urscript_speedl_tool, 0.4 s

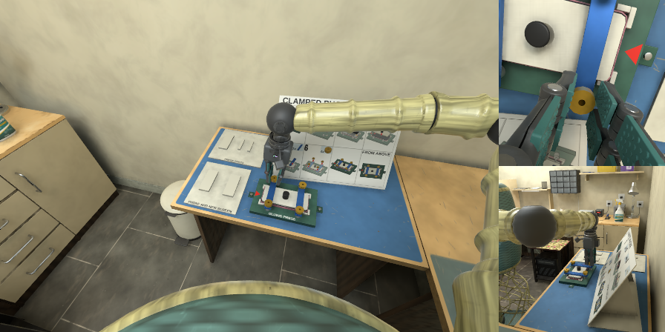R 88 553 491, 0 100 0, -94 0 34, 22. Base. Head 0 46. Camera 622, 0 72 70, 100 0 0

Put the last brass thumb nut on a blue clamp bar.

speedl(in_tool([0.001, 0.000, 0.000, 0.01, -0.01, 1.87]), a=5)
rq_move(226)
set_base([0.000, 0.000, 0.000])
set_head([0.00, 0.00])
